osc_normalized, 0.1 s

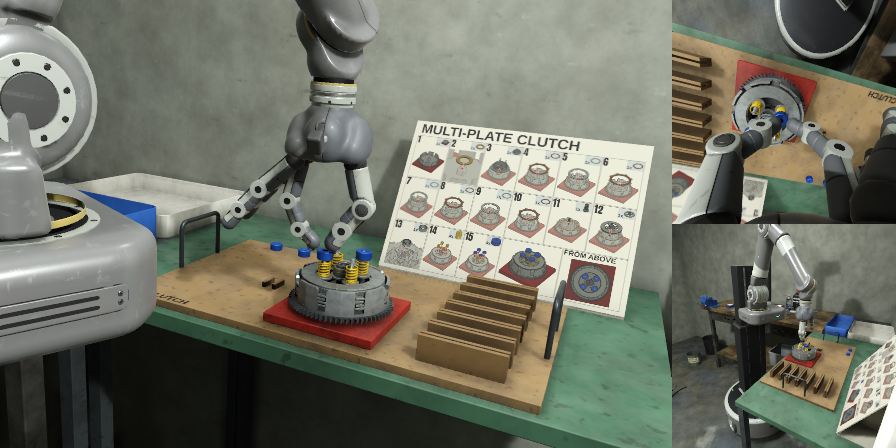R 462 52 134, 0 0 -100, -57 82 0, 6, tips 0 -15 176, 30 124 157, 0 13 178, -30 124 157. Camera -69 -545 360, 66 71 -25, 74 -66 7

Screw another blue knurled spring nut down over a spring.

[-0.003, -0.001, -0.003, 0.000, -0.001, 0.315, 0.92, 0.000, 0.000, 0.000, 0.000, 0.000, 0.000, 0.000, 0.000, 0.000, 0.000, 0.000, 0.000]
